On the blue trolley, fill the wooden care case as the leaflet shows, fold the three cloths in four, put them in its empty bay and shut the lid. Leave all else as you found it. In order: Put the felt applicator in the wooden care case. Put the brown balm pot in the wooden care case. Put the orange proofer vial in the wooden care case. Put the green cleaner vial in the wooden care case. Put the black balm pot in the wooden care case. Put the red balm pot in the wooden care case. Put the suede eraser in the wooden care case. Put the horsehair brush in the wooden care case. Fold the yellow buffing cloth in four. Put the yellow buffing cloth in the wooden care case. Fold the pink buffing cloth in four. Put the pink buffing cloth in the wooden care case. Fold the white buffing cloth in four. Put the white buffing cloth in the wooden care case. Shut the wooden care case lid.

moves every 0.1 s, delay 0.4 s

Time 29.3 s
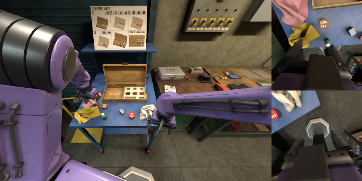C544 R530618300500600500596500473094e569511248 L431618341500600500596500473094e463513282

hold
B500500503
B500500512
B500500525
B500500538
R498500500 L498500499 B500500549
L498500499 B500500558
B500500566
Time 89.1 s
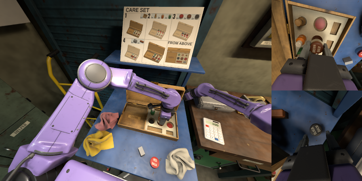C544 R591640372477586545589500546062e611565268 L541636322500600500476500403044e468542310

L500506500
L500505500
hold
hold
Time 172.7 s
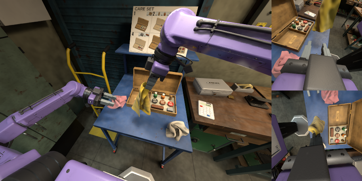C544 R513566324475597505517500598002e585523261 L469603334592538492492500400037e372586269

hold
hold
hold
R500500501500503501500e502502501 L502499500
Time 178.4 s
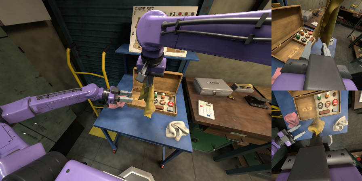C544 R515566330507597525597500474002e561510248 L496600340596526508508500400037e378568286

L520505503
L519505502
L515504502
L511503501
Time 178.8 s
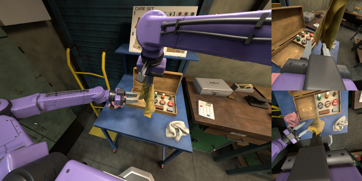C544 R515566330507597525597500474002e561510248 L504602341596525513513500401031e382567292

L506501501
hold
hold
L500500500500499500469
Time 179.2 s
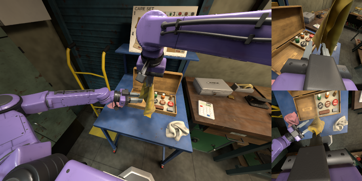C544 R515566330507597525597500474002e561510248 L509604342596524513513500401031e386567296

hold
L500500500500500500500
hold
hold
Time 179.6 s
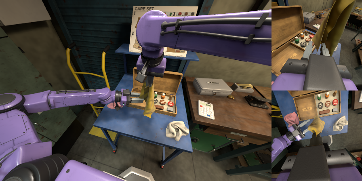C544 R515566330507597525597500474002e561510248 L510604342596524513514500401030e386567297

hold
hold
hold
hold
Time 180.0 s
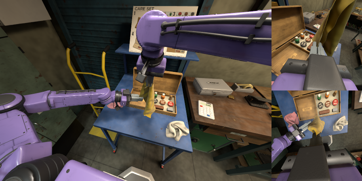C544 R515566330507597525597500474002e561510248 L510604342596524513514500401006e386567297

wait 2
R501501499500499500500 L500499499500500501500
R501502498500497500500 L499498498500501503500
R502504496500493500500 L497497495500502505500
R502505495500489500500 L495495494501503508500
R503507494499485500500 L493494492501503511500
R504508493499483499500 L492493491501504513500
R504509492499482499500e523504503 L491492491501504514500
R505509492500481500500e524504503 L491492491501504514500
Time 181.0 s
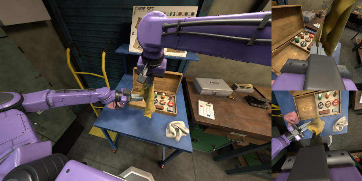C544 R516567329505597525598500479002e564510248 L510603341595527512512500401006e387563296

R504510492499481500500e524505503 L490492491501504514500
R505510492499481500500 L490492491501504514500
R504510492499481500500 L490492491501505514500
R504509492499481500500 L490492491501505514500
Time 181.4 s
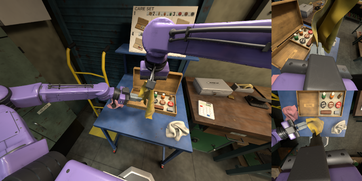C544 R517569327501597525600499498002e571511248 L507601338591541508508503400006e389550293

R504509492499481499500 L489492492500504514500
R504509492500481499500 L489492491500504514500
R504510492500481500500 L489491491501504514500
R504510492500481500500 L490491491501505514500
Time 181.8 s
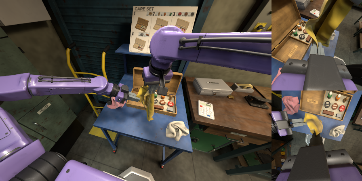C544 R518573324496597524598499521002e578513249 L503598335584555505502505400006e392538289

R504510491499481500500e520512506 L490491491501505514500
R504509491499481499500 L490491491501505514500e512482487
R505510492499481499500 L489491491501505513500e505491492
R504509492499480499500 L489491491500504513500e500498496
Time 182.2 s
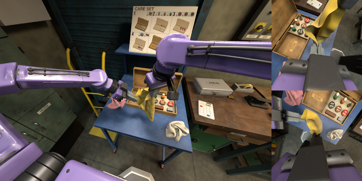C544 R519576321491597522591499542002e584515250 L500596332574567502497506400006e397528283

R504510492499481500500 L489491491500504514500e498501499
R504509491499481500500 L489491492501504514500e500501500
R505510491499481500500 L489490492501505514500e501499500
R505510491499481500500 L489490492501505514500e503497499
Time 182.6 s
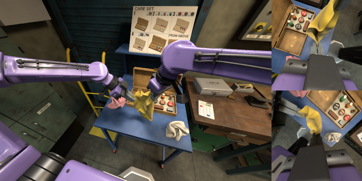C544 R521579319487597519579499561002e590519252 L496593329562578498490506401006e399524280

R505510491499481500500 L489490491501505514500e505496499
R505510491499481499500 L488491491501504514500e506495499
R505509492500481499500 L488491491500504514500e506494499
R504509492500481500500 L488490492500504513500e507493499
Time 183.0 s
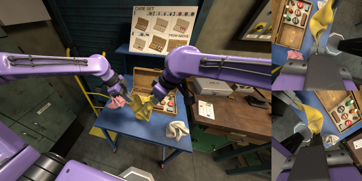C544 R522583316483598515563499577002e595523253 L492589326549587496484505401006e400524279

R504509492499482500500 L490491492500504512500e508494499
R504508493499484500500 L491492493501504511500e507495499
R503506494499488500500 L493494495501503509500e505497501
R502504496500492500500 L495496496500502506500e502499502
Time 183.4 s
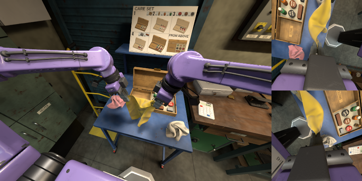C544 R524586313481598510545499589002e600527255 L488586324534594495479503402006e401522279

L497498498e501501503
hold
hold
hold
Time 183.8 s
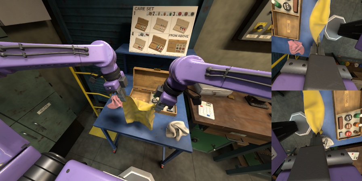C544 R525589310480598506528500596002e602530256 L485584321522597495475501403006e403521279

hold
hold
hold
hold
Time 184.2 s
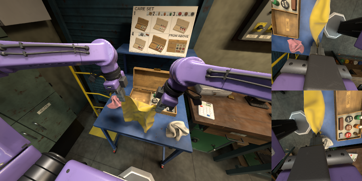C544 R525589310480598505526500596002e603531256 L485583321520598494474500403006e403521279

hold
hold
hold
hold
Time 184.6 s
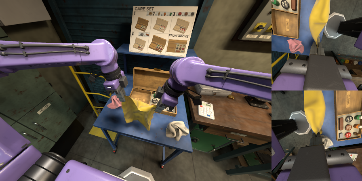C544 R525589310480598506526500596002e603531256 L485583321521598494474500403006e403521279

hold
hold
hold
hold
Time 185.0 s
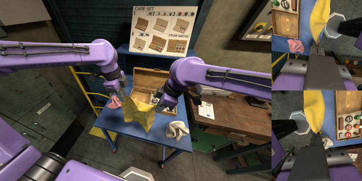C544 R525589310480598506526500596002e603531256 L485583321521598494474500403006e403521279

hold
hold
hold
hold
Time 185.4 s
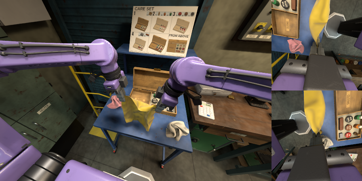C544 R525589310480598506526500596002e603531256 L485583321521598494474500403006e403521279

hold
hold
hold
hold
